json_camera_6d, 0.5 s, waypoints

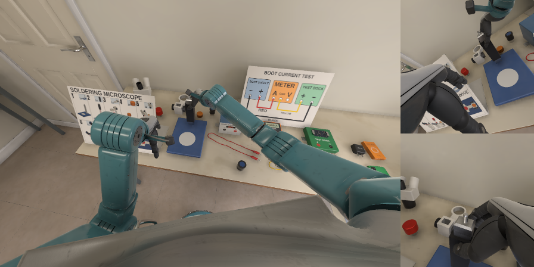R -51 -145 684, -57 40 72, 18 -80 58, 28, tips 15 24 124, 22 66 125, 5 67 125. L -154 22 477, 0 57 82, 16 81 -56, 96, tips 15 12 123, 21 -106 124, 4 -106 125. Base. Camera 646, 0 -57 -82
{"right": {"position": [-0.051, -0.145, 0.684], "rotation": [-0.802, -0.456, -0.384, 0.176, -0.797, 0.578], "gripper": 0.028, "thumb": [0.015, 0.024, 0.124], "index": [0.022, 0.066, 0.125], "middle": [0.005, 0.067, 0.125]}, "left": {"position": [-0.154, 0.022, 0.477], "rotation": [0.987, -0.133, 0.093, 0.162, 0.809, -0.565], "gripper": 0.096, "thumb": [0.015, 0.012, 0.123], "index": [0.021, -0.106, 0.124], "middle": [0.004, -0.106, 0.125]}, "base": [0.000, 0.000, 0.000]}

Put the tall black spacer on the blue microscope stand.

{"right": {"position": [-0.051, -0.126, 0.710], "rotation": [-0.802, -0.457, -0.385, 0.177, -0.798, 0.577], "gripper": 0.013, "thumb": [0.020, 0.060, 0.110], "index": [0.020, 0.043, 0.117], "middle": [0.005, 0.054, 0.120]}, "left": {"position": [-0.154, 0.022, 0.477], "rotation": [0.987, -0.134, 0.093, 0.162, 0.809, -0.565], "gripper": 0.096, "thumb": [0.015, 0.012, 0.123], "index": [0.021, -0.106, 0.124], "middle": [0.004, -0.106, 0.125]}, "base": [0.000, 0.000, 0.000]}
